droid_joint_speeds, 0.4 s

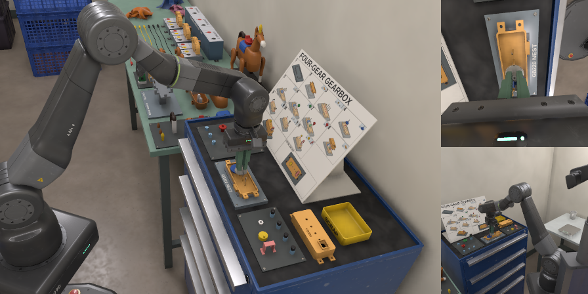R joints -44 43 69 0 68 99, 516 353 63, 0 0 -100, -82 -57 0, 7. Torso joints 499. Base. Camera 658 -455 771, -20 76 -62, 95 29 6

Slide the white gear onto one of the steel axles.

[0.00, 0.03, 0.02, 0.00, -0.05, 0.00, 1.00, 0.000, 0.000, 0.000, 0.000]
